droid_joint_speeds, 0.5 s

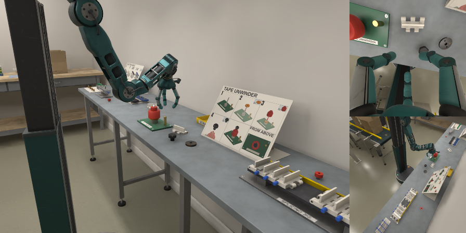R joints -15 18 105 39 -103 126, 450 172 174, 0 1 -100, -8 -100 -1, 59, tips 0 -39 152, 32 19 152, -33 19 152. Torso joints 833. Base. Camera 55 -1075 517, 32 90 -30, 94 -33 0

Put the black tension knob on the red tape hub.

[0.37, -0.17, -0.34, 0.03, 0.21, -0.56, 0.60, 0.000, 0.000, 0.000, 0.000, 0.000, 0.000, 0.000, 0.000, 0.000, 0.000, 0.000, 0.000, 0.000]
